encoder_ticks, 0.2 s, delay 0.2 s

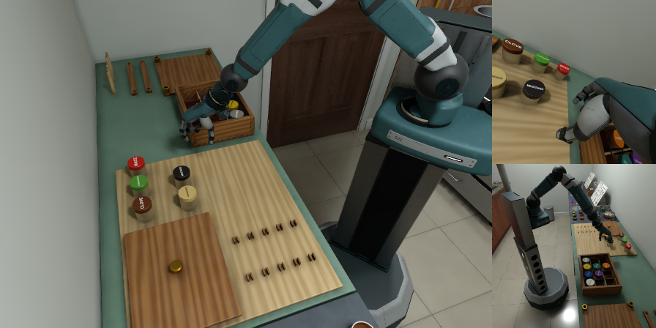R joints 63 44 99 0 5, 358 -543 123, 4 3 -100, 39 -92 -1, 40, tips 15 9 125, 15 85 125, 6 43 74. Torso joints 750. Base. Camera 921 7 767, -60 -40 -70, -56 83 1
2764,2549,3174,2052,2104,40,15,9,125,15,85,125,6,43,74,750,0,0,2048

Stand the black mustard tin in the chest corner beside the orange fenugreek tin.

2682,2605,3081,2065,2146,41,15,9,125,15,85,125,6,43,74,750,0,0,2048
